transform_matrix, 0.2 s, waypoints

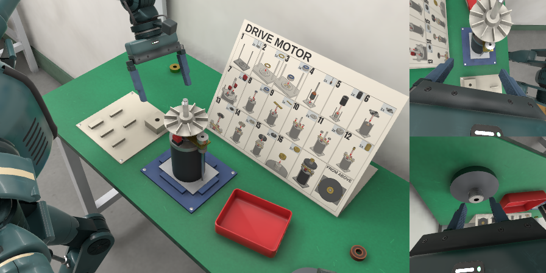R 506 -412 855, 36 44 -82, -76 65 1, 52. L 419 88 986, 4 -51 -86, -100 -9 1, 104. Base. Camera 186 -603 1587, 30 62 -73, 90 -43 0
right matrix: -0.538 -0.760 0.364 0.506 -0.622 0.650 0.438 -0.412 -0.569 0.009 -0.822 0.855; gripper: 0.052
left matrix: 0.083 -0.996 0.038 0.419 -0.855 -0.091 -0.510 0.088 0.511 0.009 -0.859 0.986; gripper: 0.104
base: 0.000 0.000 0.000

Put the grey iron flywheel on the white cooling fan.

right matrix: -0.538 -0.760 0.365 0.508 -0.622 0.650 0.437 -0.413 -0.569 0.008 -0.822 0.838
left matrix: 0.082 -0.996 0.038 0.419 -0.856 -0.090 -0.509 0.089 0.511 0.009 -0.860 0.985
